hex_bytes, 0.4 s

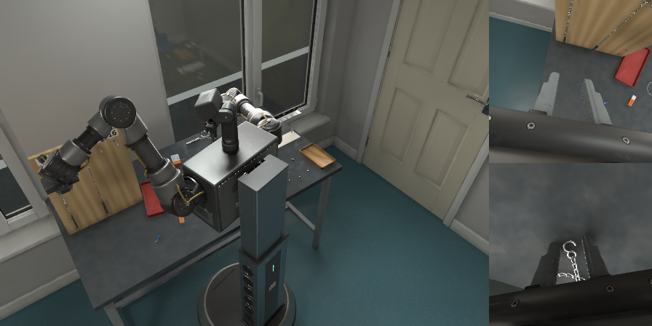R -220 1451 1819, 0 100 0, -28 0 -96, 32. L -685 1000 969, -29 86 41, 81 0 58, 32. Base. Camera 1465, -2 68 74, 100 2 0

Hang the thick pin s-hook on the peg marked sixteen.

8017F3813800800800C13800800800800800800B5C800800800
